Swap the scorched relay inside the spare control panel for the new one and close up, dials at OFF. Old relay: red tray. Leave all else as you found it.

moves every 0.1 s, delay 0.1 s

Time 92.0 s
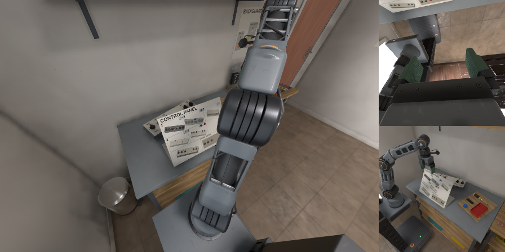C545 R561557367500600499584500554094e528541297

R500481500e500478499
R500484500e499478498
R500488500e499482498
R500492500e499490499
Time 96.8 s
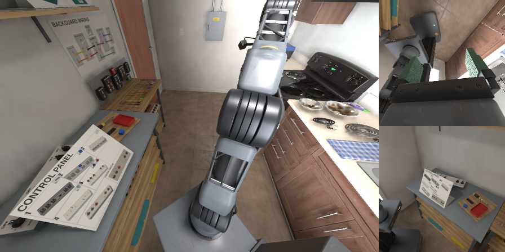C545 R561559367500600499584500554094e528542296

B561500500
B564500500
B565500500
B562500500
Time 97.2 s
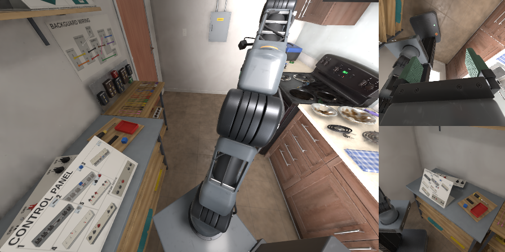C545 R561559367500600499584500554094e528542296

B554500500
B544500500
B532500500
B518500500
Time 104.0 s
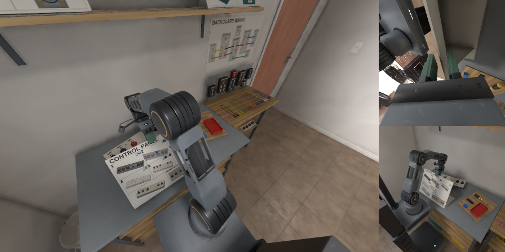C545 R455628346528587459450550571024e492550308

R503509496
hold
hold
R500499500500500500476
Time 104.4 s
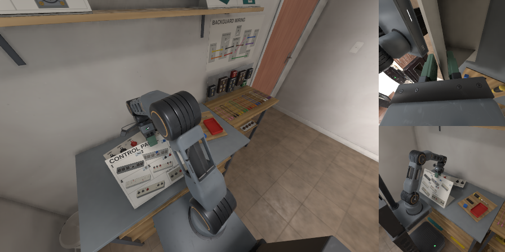C545 R456630345528587460450549571024e492550308

hold
hold
hold
hold
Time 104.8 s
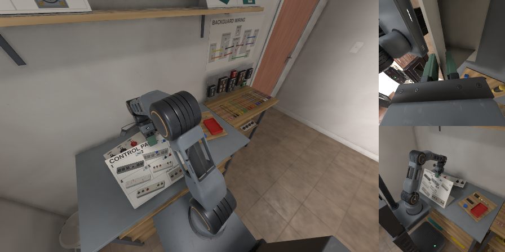C545 R456630345528587460450549571006e492550308

hold
hold
hold
hold
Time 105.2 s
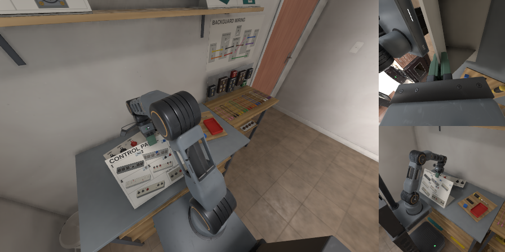C545 R456630345529586459450550571003e492550308

R500499500
R500498501
hold
R500498500
hold
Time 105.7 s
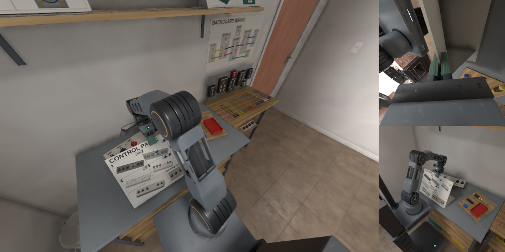C545 R456629345528587460450549571003e492550307

hold
R495494497
R489490492
R477491484
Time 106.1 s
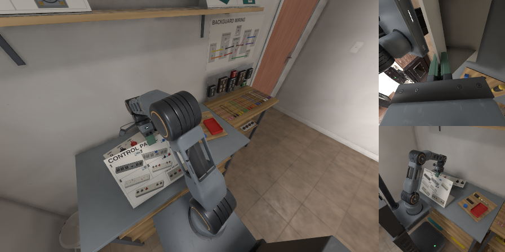C545 R453627344528587460450549572003e492550306

R466495477499500500500
R460498473
R460499472
R461499472
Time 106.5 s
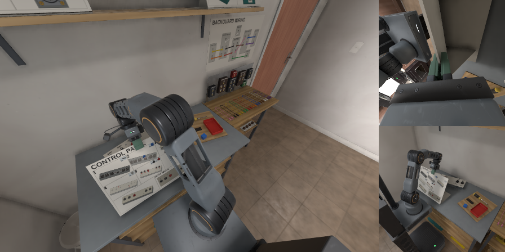C545 R438626333528587460450549572003e486551304

R460500472
R460500472
R460499472
R460499473
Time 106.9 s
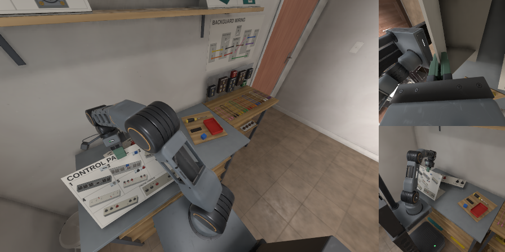C545 R422626322528587460450549572003e477556301

R460499473499500500500
R460499472
R461499472
R461500473
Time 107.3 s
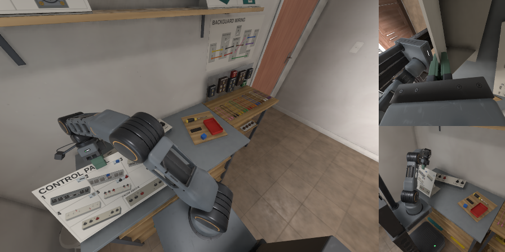C545 R405626310529587460451550571003e467563299

R461500473
R461500473
R464500475
R472503481
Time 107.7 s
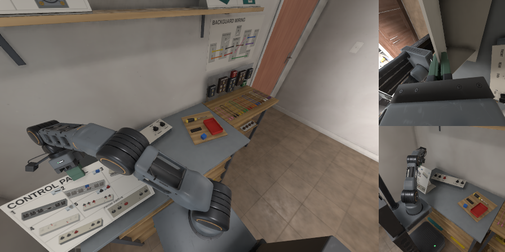C545 R389627299529587460451549572003e456575296

R482505488
R491507494
R496508497
hold
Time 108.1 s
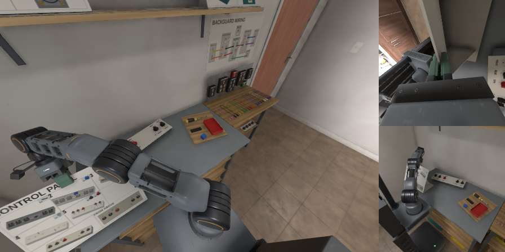C545 R384630295528587460451549572003e452581295

hold
R500501500
hold
hold
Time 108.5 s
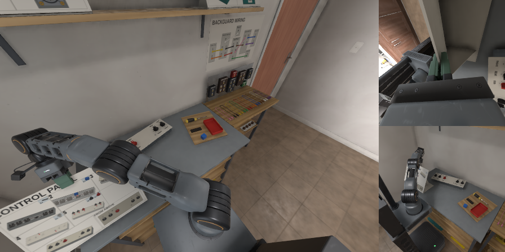C545 R383630295529587459451550571003e451582295

R500500500
R500500500500500500527
hold
hold
hold
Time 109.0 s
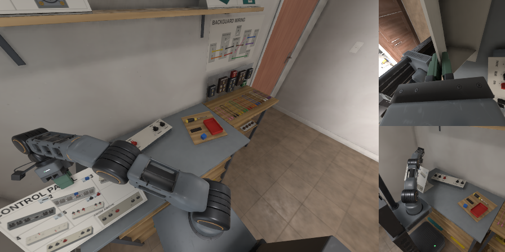C545 R383630295529587459451550571015e451582295

R500499500
hold
R501499501
R504494507
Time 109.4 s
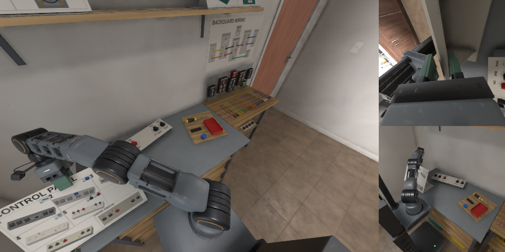C545 R384630295529587459451550571030e451582295

R506487513
R508484517
R508484517
R509484516
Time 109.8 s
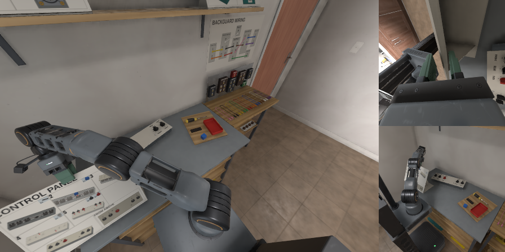C545 R386624302529587459451550571030e453580297

R510484518501502500500
R517488524507510498500
R523493532513520497500
R517497540515525496500
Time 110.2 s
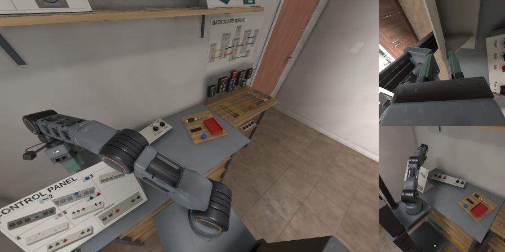C545 R393619311525590464463544582030e460571300

R505500548515526497500
R495509549515527497500
R493516544515527498500
R492525537514527500500
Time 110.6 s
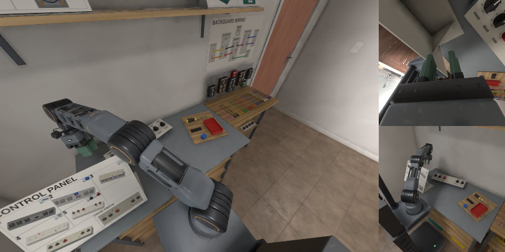C545 R393622330517596476499525597030e461573306

R489534532513528501500
R488542527512528501500
R488545525512528502500
R488546524512528504500
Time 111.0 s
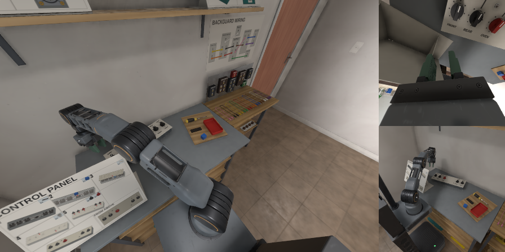C545 R389638343508599488537508592030e459578309

R488545524511528505500
R490542519508522504500
R492535513505515503500
R495523506503508502500
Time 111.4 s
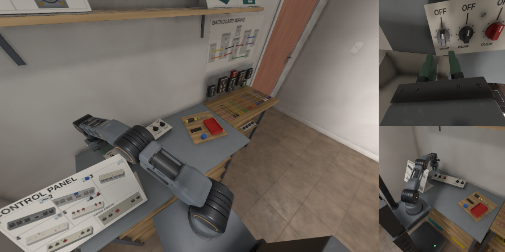C545 R385655351501600499564500577030e457585312

R498511502
hold
hold
hold
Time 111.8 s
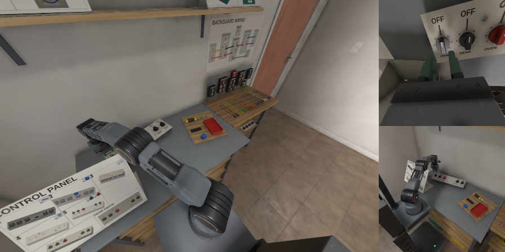C545 R384658351500600500566500575030e456586312

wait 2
R501512500
R502523500
R502529501500499500500
R501526501
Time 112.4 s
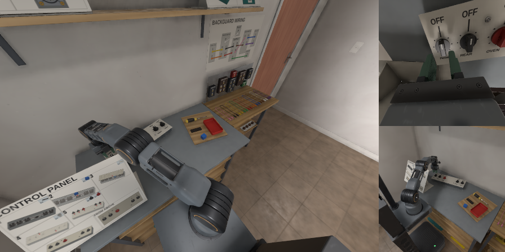C545 R385664351500600500566500575030e455589312

R501522500
R501518500
R500511500
hold
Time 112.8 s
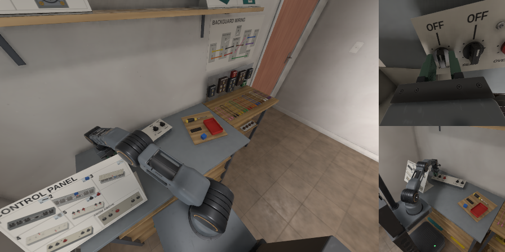C545 R385673351500600500565500576030e454592313

hold
R500499500500500500470
hold
hold
